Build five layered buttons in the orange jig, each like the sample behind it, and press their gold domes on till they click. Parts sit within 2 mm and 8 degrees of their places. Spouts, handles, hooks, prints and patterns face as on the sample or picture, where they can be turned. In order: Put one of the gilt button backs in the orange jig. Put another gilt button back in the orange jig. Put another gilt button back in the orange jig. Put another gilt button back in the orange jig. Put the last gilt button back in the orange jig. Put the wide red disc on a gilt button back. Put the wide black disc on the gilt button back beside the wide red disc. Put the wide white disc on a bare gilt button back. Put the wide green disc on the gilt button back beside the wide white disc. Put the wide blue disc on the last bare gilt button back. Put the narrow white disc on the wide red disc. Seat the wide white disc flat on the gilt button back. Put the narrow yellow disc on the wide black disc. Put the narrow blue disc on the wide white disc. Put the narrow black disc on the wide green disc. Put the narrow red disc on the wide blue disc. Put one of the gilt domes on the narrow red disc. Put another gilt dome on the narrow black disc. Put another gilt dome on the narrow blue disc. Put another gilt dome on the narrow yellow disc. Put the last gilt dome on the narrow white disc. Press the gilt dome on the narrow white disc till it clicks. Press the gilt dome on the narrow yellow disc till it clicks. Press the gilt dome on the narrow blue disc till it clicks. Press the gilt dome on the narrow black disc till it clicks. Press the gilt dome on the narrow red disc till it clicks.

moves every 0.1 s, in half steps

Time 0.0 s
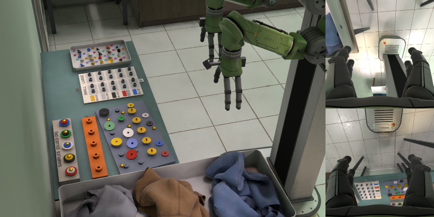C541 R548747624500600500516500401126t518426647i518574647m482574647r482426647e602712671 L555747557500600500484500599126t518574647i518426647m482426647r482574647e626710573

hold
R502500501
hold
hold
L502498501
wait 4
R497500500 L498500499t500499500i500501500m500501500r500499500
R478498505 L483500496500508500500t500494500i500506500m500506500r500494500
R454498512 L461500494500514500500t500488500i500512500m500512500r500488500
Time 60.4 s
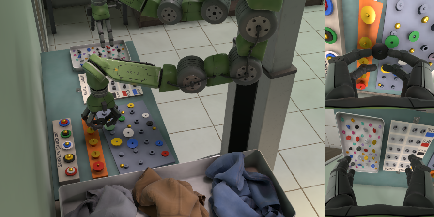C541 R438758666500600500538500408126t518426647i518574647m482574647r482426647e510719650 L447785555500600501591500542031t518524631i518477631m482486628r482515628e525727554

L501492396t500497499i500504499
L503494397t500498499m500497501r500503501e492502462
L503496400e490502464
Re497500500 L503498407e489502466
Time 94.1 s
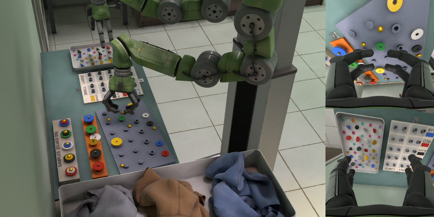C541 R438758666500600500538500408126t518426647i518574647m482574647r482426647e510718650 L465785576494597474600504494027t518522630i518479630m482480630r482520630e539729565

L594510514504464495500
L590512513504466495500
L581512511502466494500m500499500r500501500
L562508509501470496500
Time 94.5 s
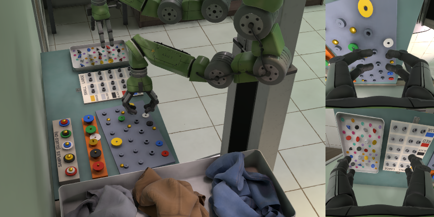C541 R439758666500600500538500408126t518426647i518574647m482574647r482426647e510718650 L482787579503597476598501517028t518522630i518478631m482478631r482522631e550728562

L543506507501476496500
L524504502
hold
L504500498500498500500
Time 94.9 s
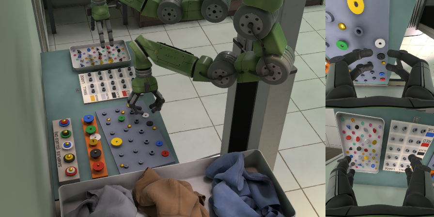C541 R438758666500600500538500408126t518426647i518574647m482574647r482426647e510718650 L486788579506597476597500525028t518522630i518478631m482478631r482522631e553727562

hold
hold
L501516498
L501532498
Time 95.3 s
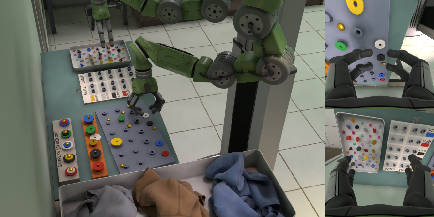C541 R439758666500600500538500408126t518426647i518574647m482574647r482426647e510718650 L486789579506597477597500526028t518522630i518478631m482478631r482522631e553727562

L501536498
L501528498
L501518498
L503512500
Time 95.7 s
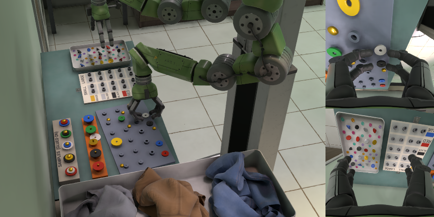C541 R438758666500600500538500408126t518426647i518574647m482574647r482426647e510718650 L486796579506597476597500526028t518522630i518478631m482478631r482522631e552730562

L503506500
hold
hold
Lt500497500i500503500m500503500r500497500
Lt500495500i500505500m500505500r500495500
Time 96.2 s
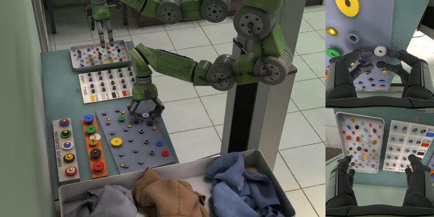C541 R438758666500600500538500408126t518426647i518574647m482574647r482426647e510718650 L486797579506597476597500526025t518521630i518479630m482479631r482521631e552730562

Lt500495500m500505500r500495500
Li500505500m500505500r500495500
Lt500502500i500501500m500503500r500497500
Lt500500499i500504498m500503498r500497498
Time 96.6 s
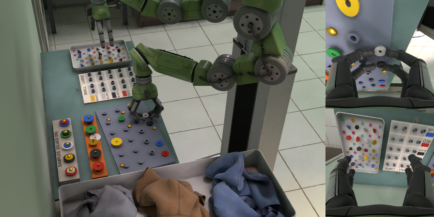C541 R439758666500600500538500408126t518426647i518574647m482574647r482426647e510718650 L486796579506597477597500526021t518519631i518482631m482484631r482515631e552730562

Lt500498498i500506497m500504497r500496497
L503494500i500505498m500503498
L503486500t500496499i500506498m500503499r500496499
L501478498t500495498m500503499
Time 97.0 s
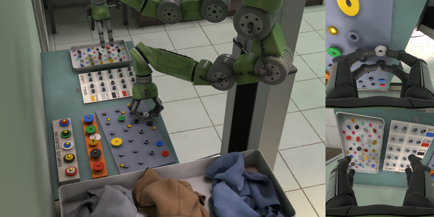C541 R438758666500600500538500408126t518426647i518574647m482574647r482426647e510718650 L486795579506597476597500526019t518519630i518483630m482488628r482512628e553729562

L499472494i500506498r500497499
L489472476t500496499i500504499m500500501r500500501
L476472453i500505498
L464474427t500497499
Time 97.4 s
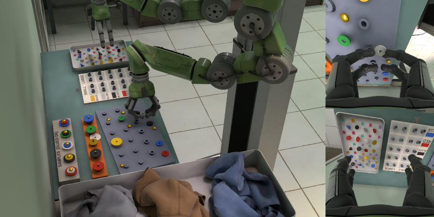C541 R439758666500600500538500408126t518426647i518574647m482574647r482426647e510718650 L484790574506597477597500526019t518518631i518483631m482489629r482510629e552728561

Re500498500 L455476410e474506487
L449480400
L449486397t500496498i500507497m500501499r500499499
L448486399m500502499
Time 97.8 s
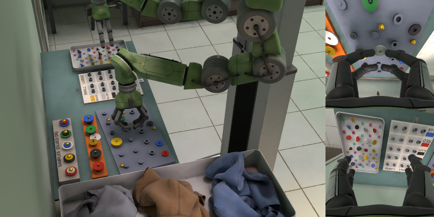C541 R438758666500600500538500408126t518426647i518574647m482574647r482426647e510718650 L473786555506597477597500526019t518518631i518483631m482489629r482510629e546728557

L449490400t500495497i500508496m500503498r500498498
L448492399i500509496r500497499
L449494397t500494497i500510495m500503499r500497499
L448494399
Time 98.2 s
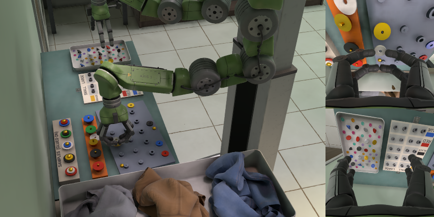C541 R438758666500600500538500408126t518426647i518574647m482574647r482426647e510718650 L461784531507597477597499526019t518518631i518483631m482492627r482507627e535727552

L449496400
L451498407
L457500417
L467500435t500495497i500509496m500499500r500501500
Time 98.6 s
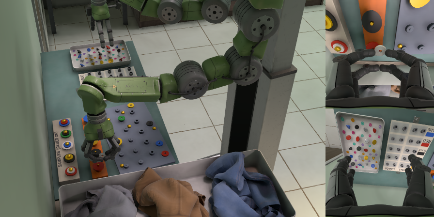C541 R438758666500600500538500408126t518426647i518574647m482574647r482426647e510718650 L451784513507597477597499526019t518518631i518483631m482493627r482507627e523724544

L478500457i500508496
L489500478
Lt500497498i500505498m500497502r500503502
Li500504498m500496502r500504502
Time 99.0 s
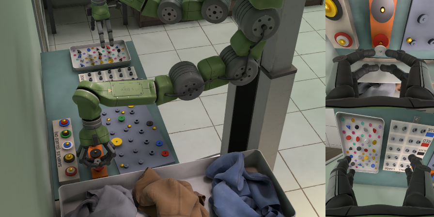C541 R438758666500600500538500408126t518426647i518574647m482574647r482426647e511718650 L449784509506597477597500526019t518518631i518483631m482491628r482509628e520723541

hold
hold
Li500505498
L502504501
L501514506504500501500
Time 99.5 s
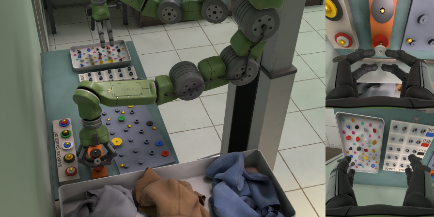C541 R438758666500600500538500408126t518426647i518574647m482574647r482426647e510718650 L449785509506597477597500526019t518518631i518483631m482488629r482512629e520723542

L501520508507500501500
L501518506
L502514501
L503512500
